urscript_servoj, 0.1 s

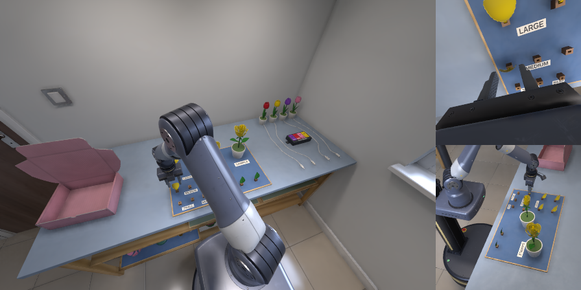R joints -27 47 85 2 51 25, 466 214 74, -8 0 -100, -1 -100 0, 45. Torso joints 523. Base. Camera 18 128 751, 67 -23 -70, -32 -95 0
servoj([-0.4671, 0.8231, 1.4920, 0.0419, 0.8956, 0.4450])
rq_move(150)
set_torso([0.523])
set_base([0.000, 0.000, 0.0000])

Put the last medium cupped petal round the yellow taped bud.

servoj([-0.4661, 0.8374, 1.4949, 0.0451, 0.8765, 0.4385])
